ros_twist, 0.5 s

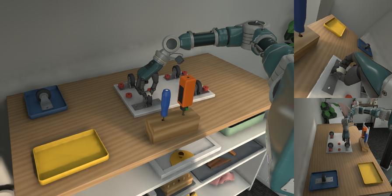R 516 -302 76, 0 0 -100, 68 73 -1, 16, tips 15 32 124, 24 63 125, 7 63 125, -10 40 61, -21 40 55. Base. Camera 232 443 557, 30 -79 -54, -93 -37 3

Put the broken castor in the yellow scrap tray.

twist: {linear: {x: -0.001, y: -0.001, z: 0.042}, angular: {x: 0.00, y: 0.00, z: 0.00}}
gripper: {position: 0.001}
thumb: {thumb_x: 0.000, thumb_y: 0.000, thumb_z: 0.000}
index: {index_x: 0.000, index_y: 0.000, index_z: 0.000}
middle: {middle_x: 0.000, middle_y: 0.000, middle_z: 0.000}
ring: {ring_x: 0.000, ring_y: 0.002, ring_z: -0.008}
little: {little_x: -0.001, little_y: 0.000, little_z: -0.006}
cmd_vel: {linear: {x: 0.000, y: 0.000}, angular: {z: 0.000}}
